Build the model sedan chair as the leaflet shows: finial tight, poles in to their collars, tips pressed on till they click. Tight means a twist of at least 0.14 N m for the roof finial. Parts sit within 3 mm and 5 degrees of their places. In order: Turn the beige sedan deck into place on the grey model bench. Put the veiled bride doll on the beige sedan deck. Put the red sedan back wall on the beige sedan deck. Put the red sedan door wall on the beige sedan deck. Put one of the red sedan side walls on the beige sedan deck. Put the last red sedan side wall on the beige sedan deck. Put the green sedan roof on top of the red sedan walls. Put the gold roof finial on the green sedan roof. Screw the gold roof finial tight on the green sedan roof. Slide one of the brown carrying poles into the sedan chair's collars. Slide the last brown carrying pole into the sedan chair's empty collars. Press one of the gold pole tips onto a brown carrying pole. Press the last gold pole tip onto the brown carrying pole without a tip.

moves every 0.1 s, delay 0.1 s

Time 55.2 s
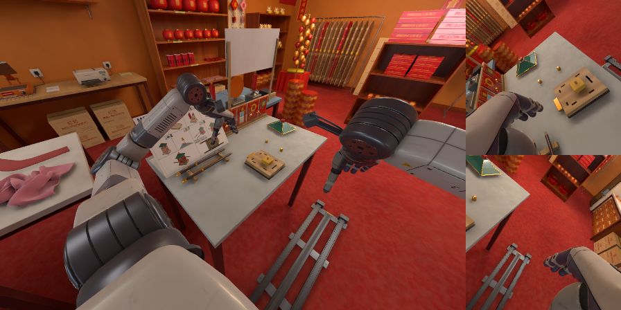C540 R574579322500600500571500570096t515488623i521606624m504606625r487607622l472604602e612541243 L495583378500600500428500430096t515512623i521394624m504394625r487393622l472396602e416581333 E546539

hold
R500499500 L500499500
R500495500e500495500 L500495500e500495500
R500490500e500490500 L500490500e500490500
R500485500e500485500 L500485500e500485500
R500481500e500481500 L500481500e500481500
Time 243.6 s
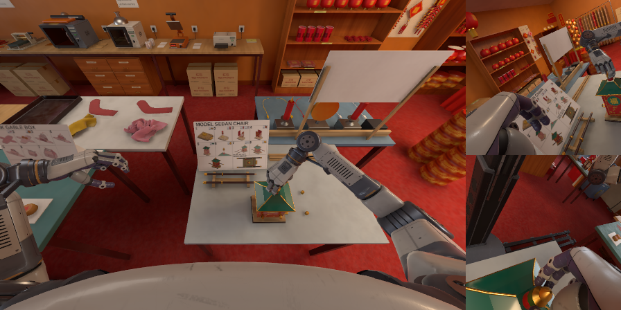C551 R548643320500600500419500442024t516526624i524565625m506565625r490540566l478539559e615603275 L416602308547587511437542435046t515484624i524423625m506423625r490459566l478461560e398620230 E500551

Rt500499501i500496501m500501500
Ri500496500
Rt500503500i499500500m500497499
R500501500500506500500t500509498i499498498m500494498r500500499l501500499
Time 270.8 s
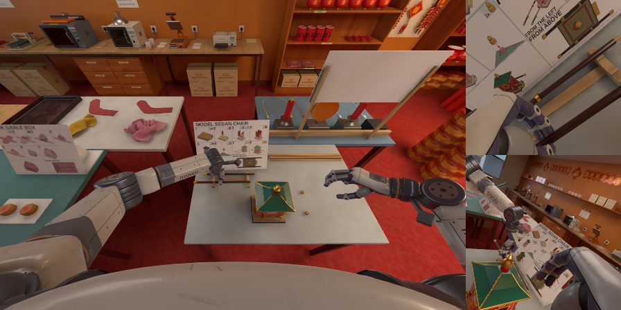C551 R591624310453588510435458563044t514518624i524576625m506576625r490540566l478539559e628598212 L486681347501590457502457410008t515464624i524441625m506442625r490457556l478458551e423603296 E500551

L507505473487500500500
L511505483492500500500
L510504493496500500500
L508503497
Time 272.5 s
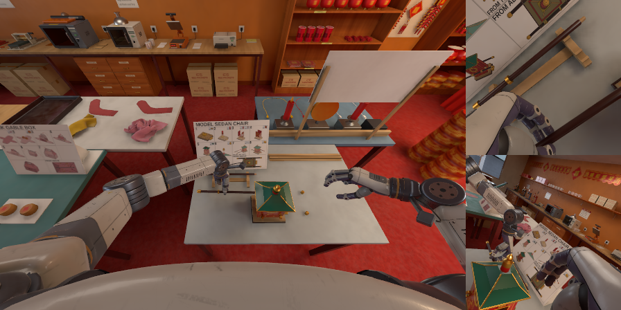C551 R591624310453588510435458563044t514518624i524576625m506576625r490540566l478539559e628598212 L494683336502582443500443418008t515464624i524441625m506442625r490457556l478458551e428606296 E500551

L506500500
L500500500
hold
hold
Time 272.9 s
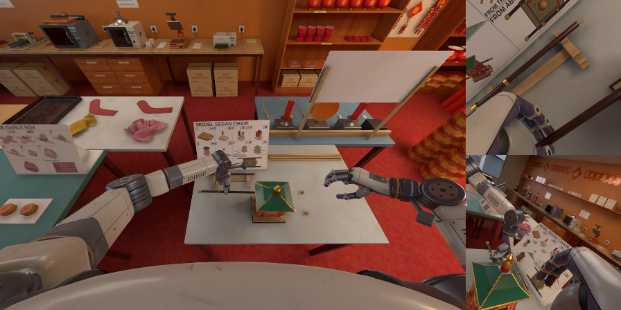C551 R592624310453588510435458563044t514518624i524576625m506576625r490540566l478539559e628598212 L495683336502582443500443418008t513464624i523441625m505442625r490457556l478458551e429606296 E500551

Lm500504499
hold
hold
L495500500
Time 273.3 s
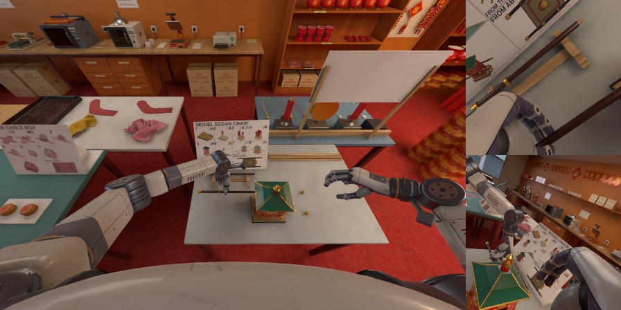C551 R591624310453588510435458563044t514518624i524576625m506576625r490540566l478539559e628598212 L495683336502582443500443418008t514464624i524441625m506441625r490457556l478458551e428606296 E500551

L492500500
L492500500
L495499499t503491498i499505498
L497499500
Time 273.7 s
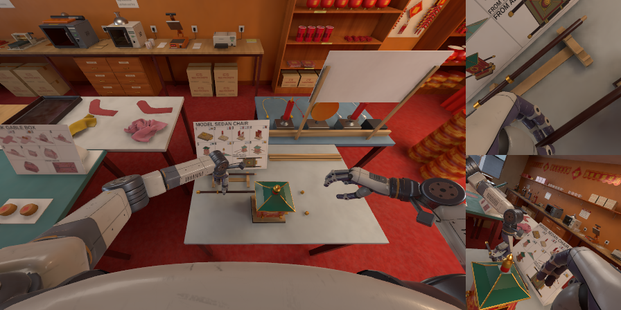C551 R591624310453588510435458563044t514518624i524576625m506576625r490540566l478539559e628598212 L492683336502582443500443418008t514464624i524441625m506442625r490457556l478458551e427606296 E500551

hold
hold
L500500500
hold
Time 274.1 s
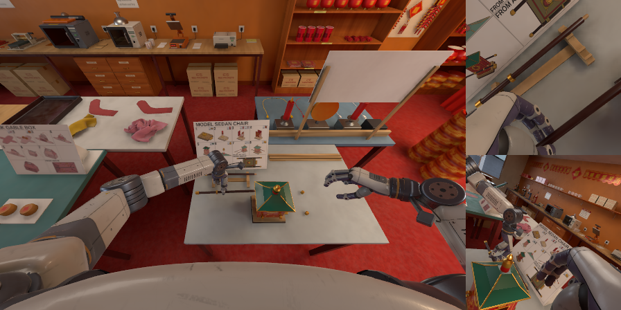C551 R591624310453588510435458563044t514518624i524576625m506576625r490540566l478539559e628598212 L492683336502582443500443418008t514464625i523441625m506442625r490457556l478458551e426606296 E500551

L501500500500501499500
L503501500500502499500
L505501500500503499500
L507500499500503500500
L506500500
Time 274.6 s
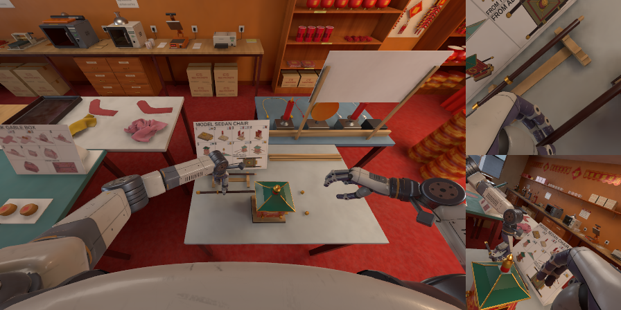C551 R591624310453588510435458563044t514518624i524576625m506576625r490540566l478539559e628598212 L493683336501582443497443418008t514464625i523441625m506442625r490457556l478458551e427606296 E500551

L506500500
L506500500
L506500500
L506500500
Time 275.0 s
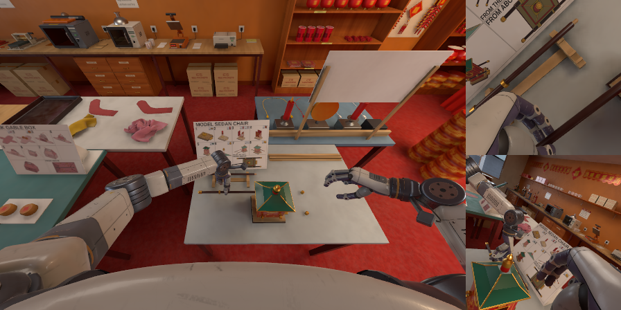C551 R591624310453588510435458563044t514518624i524576625m506576625r490540566l478539559e628598212 L495683336500582443496443418008t514464625i523441625m506442625r490457556l478458551e429606296 E500551

L506500500
L506499500
L506500500
L506500500
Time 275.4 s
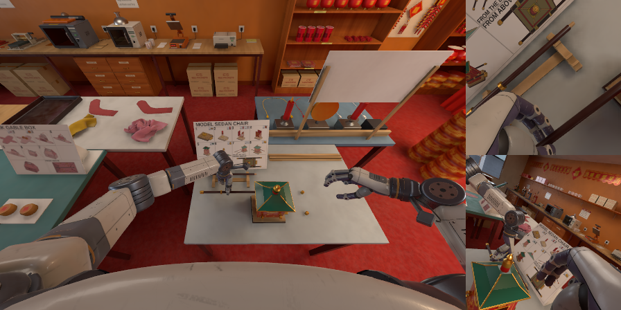C551 R591624310453588510435458563044t514518624i524576625m506576625r490540566l478539559e628598212 L498683336500582443496443418008t514464625i523441625m506442625r490457556l478458551e431606297 E500551

L506500500
hold
hold
L500500500
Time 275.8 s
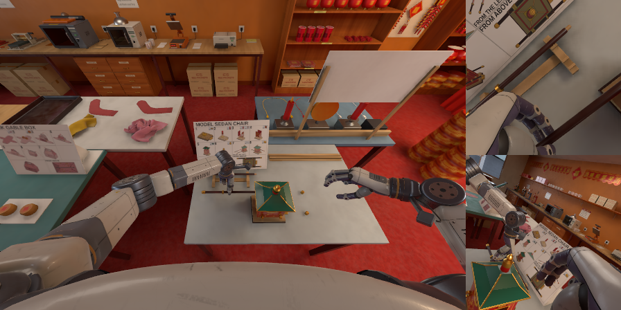C551 R591624310453588510435458563044t514518624i524576625m506576625r490540566l478539559e628598212 L499683336500582443496443418008t514464625i523441625m506442625r490457556l478458551e432606297 E500551

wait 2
L507500500
L514500499
L521500499
L523499500
L523500500
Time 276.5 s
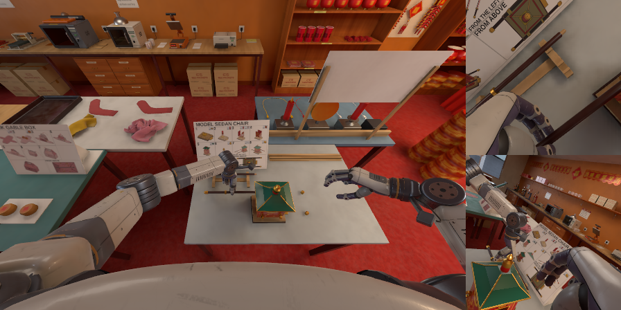C551 R592624310453588510435458563044t514518624i524576625m506576625r490540566l478539559e628598212 L504683336501582443496443418008t514464625i523441625m506442625r490457556l478458551e436607297 E500551

L521500500
L516500500
L511499500
hold
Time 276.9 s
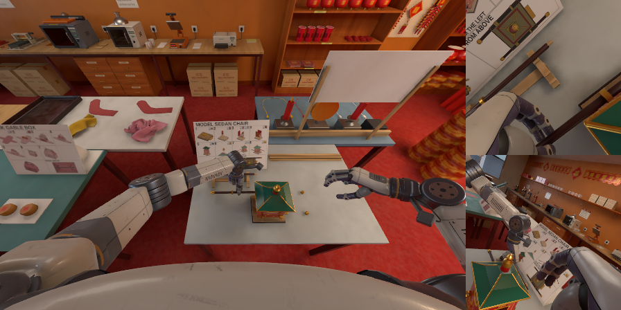C551 R591624310453588510435458563044t514518624i524576625m506576625r490540566l478539559e628598212 L512683336500582442496443418008t514464625i523441625m506442625r490457556l478458551e444607298 E500551

L502500500
hold
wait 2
L501500500
L503500500500501499500
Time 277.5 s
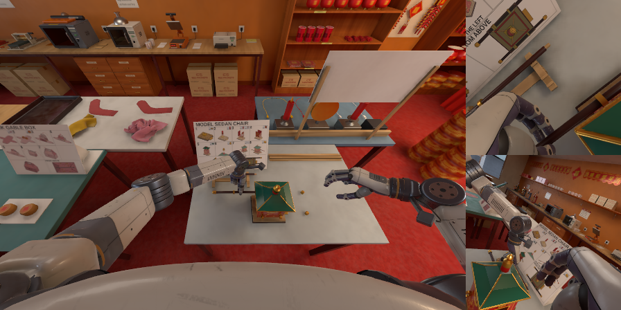C551 R591624310453588510435458563044t514518624i524576625m506576625r490540566l478539559e628598212 L513683336500582443496443418008t515464625i523441625m506442625r490457556l478458551e445607298 E500551

L504500500
L505500500
L505500500
L506500500
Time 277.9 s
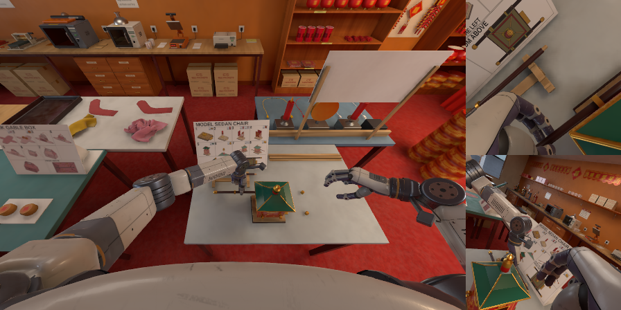C551 R591624310453588510435458563044t514518624i524576625m506576625r490540566l478539559e628598212 L515683336501582443495443418008t515464625i523441625m506442625r490457556l478458551e446607298 E500551

L506500501
L507500500
L506500500
L506500500
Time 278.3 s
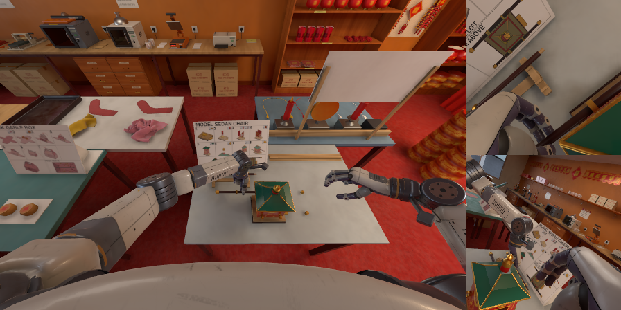C551 R591624310453588510435458563044t514518624i524576625m506576625r490540566l478539559e628598212 L517683336501582443495443418008t515464625i523441625m506442625r490457556l478458551e448607298 E500551

L506500500e505496503
L507499500
L506500500
L505500500
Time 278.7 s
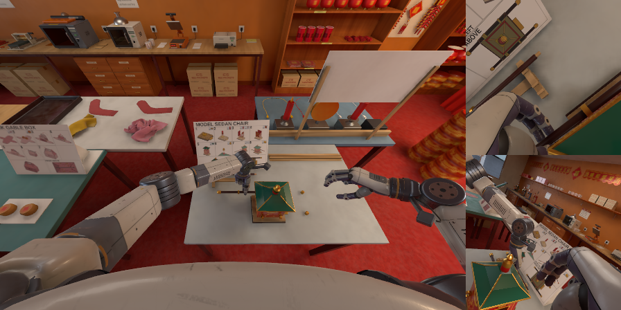C551 R591624310453588510435458563044t514518624i524576625m506576625r490540566l478539559e628598212 L520683336501582443495443418008t515464625i523441625m506442625r490457556l478458551e451606299 E500551

L503500500
hold
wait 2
L501500500t501495499i500503499m500502499
Lt501500500i500501500m500501500
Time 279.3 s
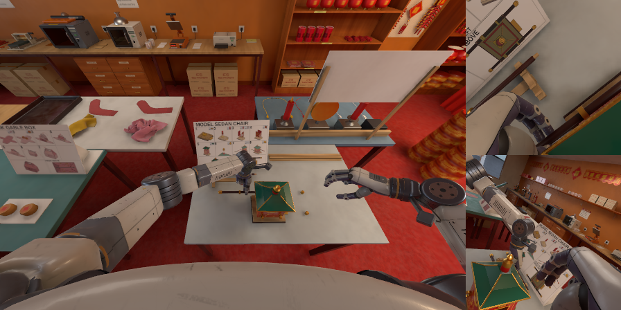C551 R591624310453588510435458563044t514518624i524576625m506576625r490540566l478539559e628598212 L521683336501582443495443418008t515464625i523441625m506442625r490457556l478458551e452606299 E500551

L502500500t500502500i500498500m500498500
L501499501t500504500i500495500m500495500
L497494504t500507500i500492500m500492500r500501502l500501501
L491488508501499500500t500502500i500498500m500498500
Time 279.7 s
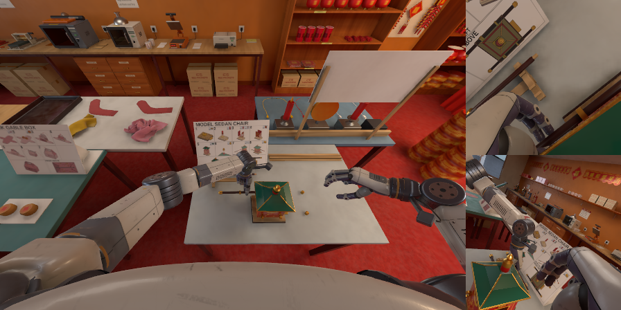C551 R591624310453588510435458563044t514518624i524576625m506576625r490540566l478539559e628598212 L521683336501582443495443418012t514467625i524439625m506440625r490457556l478458551e453606299 E500551

L480484510503495500500t500502499i500499500m500499500r500502506l501502505
L470484508506490499500t501497499i500504500m501503500r500502509l501502508
L458490502509482498500
L452496495512476497500t500496500i500505500m500504500
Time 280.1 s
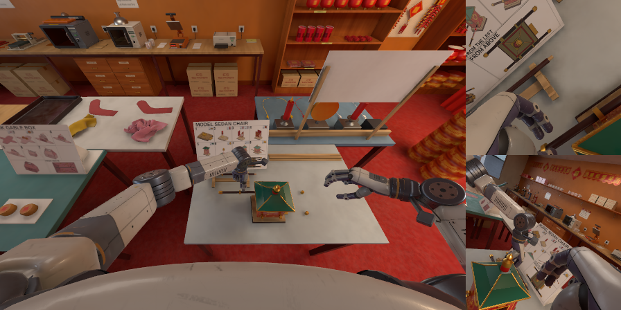C551 R591624310453588510435458563044t514518624i524576625m506576625r490540566l478539559e628598212 L515678340504584446500446416018t515470624i524436625m506437625r490459562l478460556e444605300 E500551

L450499491514472497500t500497499i500501499m500501499r500500501
L450500489516471497500t500493499i499502499m500503499r500500498l500500498
L451501489516471497500t500497500i500504500m500504500r501500500l501500500e449508467
L452502489515471496500i500502501r500500501e456507466
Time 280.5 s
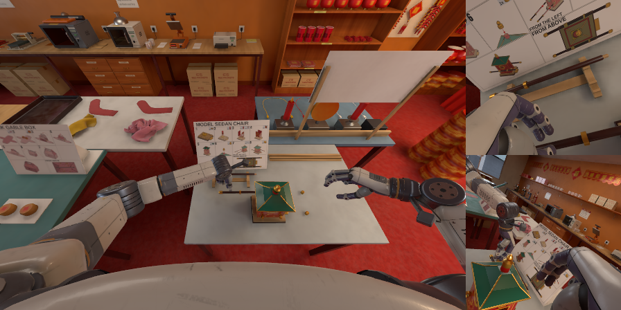C551 R592624310453588510435458563044t514518624i524576625m506576625r490540566l478539559e628598212 L497677338523592467528462412010t515465624i524440625m506440625r490460565l478461559e421609291 E500551

L458505491513474497500t500499501i500503501m500504501l500500501e466507468
L466509492511479498500t500497500i500505500m500505500e478508472
L481514495508486499500t500496500m500505500e490507481
L492517497504493499500t500496500i500506500m500505500
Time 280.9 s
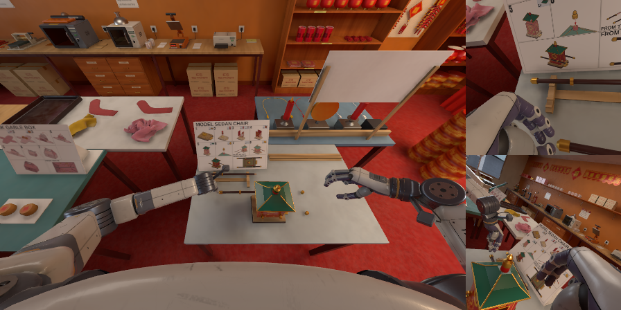C551 R592623310453588510435458563044t514518624i524576625m506576625r490540566l478539559e628598212 L481678335533594495556476421003t515462624i523444626m506445626r490460566l479461559e407611278 E500551

L500516499t500496500
L501511500500499500500t500499500i500501500
L501506500t500494498i499504498m500504498r500500498l501500499
Lt501491497i499505498m500505497r500500497l501500497
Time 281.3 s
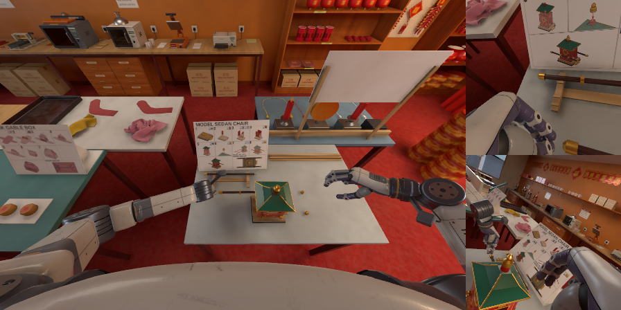C551 R591624310453588510435458563044t514518624i524576625m506576625r490540566l478539559e628598212 L479684335534594500561478424000t515459625i524449626m506449626r490460566l478461559e407614275 E500551

Lt500494498i499504499m500503498
Lt500496499i500502499m499502499r500500497l501500497
Lr500500497l500499498
L503500500
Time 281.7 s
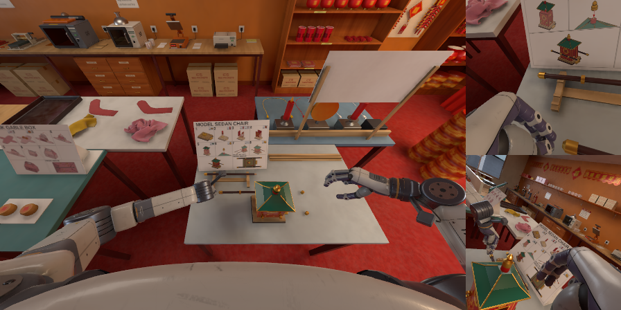C551 R591624310453588510435458563044t514518624i524576625m506576625r490540566l478539559e628598212 L479685335534594501562478424000t515458624i524450626m507450625r490460563l479461556e408614275 E500551

L508499499m500502499r500499498l500499499
L515499499
L520499499
L525499500
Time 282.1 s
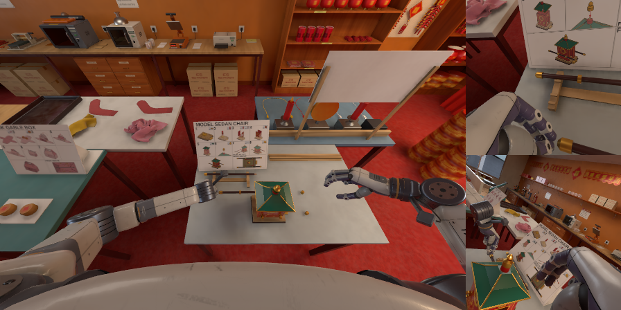C551 R592624310453588510435458563044t514518624i524576625m506576625r490540566l478539559e628598212 L483684334534594501562478424000t515458624i524449625m506450625r490459560l479460555e411616276 E500551

L530499500t501492497i498504499m500504498
L534499501t501493497r500499498l500500499e527506510
L535499501t501493497l500499498e529505511
L532499501t500496499i499503499m499502499
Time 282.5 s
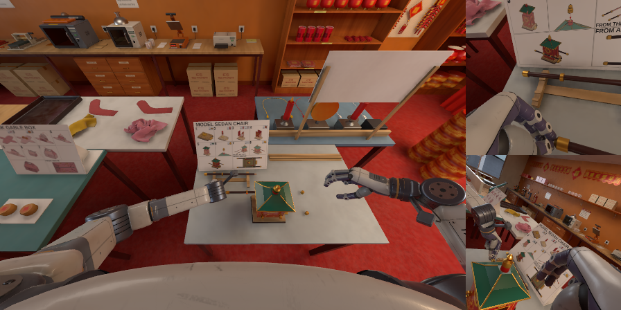C551 R591624310453588510435458563044t514518624i524576625m506576625r490540566l478539559e628598212 L493684334534594500562478424000t515457624i523449625m507450625r490459560l479460554e418618278 E500551

L527499500t500496499
L520500500t500496499i500502499r500500501l500501501
L513500500
L507500500
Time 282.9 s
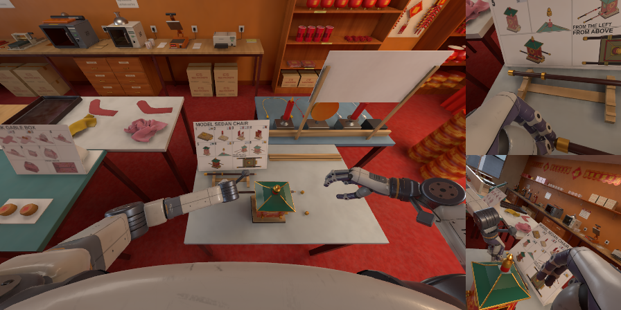C551 R591624310453588510435458563044t514518624i524576625m506576625r490540566l478539559e628598212 L503684335534594500562478424000t515458624i523450625m506450625r490458559l478459553e428619281 E500551

L504500500r500500501l501500501
Lm500503499
L501500500
hold
